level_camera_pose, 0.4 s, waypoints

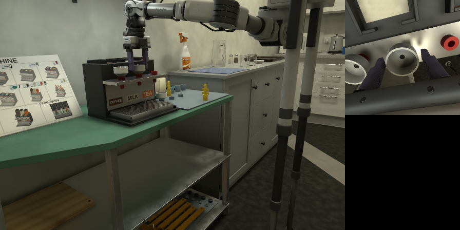R -144 93 1083, 0 100 0, 62 0 78, 68. Base. Camera 1103, -1 27 96, 100 3 0
R464523521500600500562500578068 B500500500

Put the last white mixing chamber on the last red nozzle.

R465517522500600500561500579068
